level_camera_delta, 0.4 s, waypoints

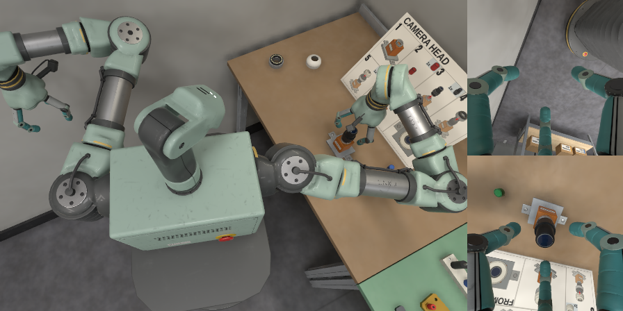R 382 823 445, 0 100 1, -22 -1 97, 76, tips 0 -46 147, 40 23 146, -39 23 146. L -492 702 419, 0 100 0, 99 1 -12, 81, tips 0 49 146, 42 -24 146, -42 -24 146. Base. Camera 1781, 0 92 39, 100 0 0

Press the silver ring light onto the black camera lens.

R473464548499480499502t500499500i501501500m498501500 L500500500500500500501t500500500i500500500m500500500 B500500500
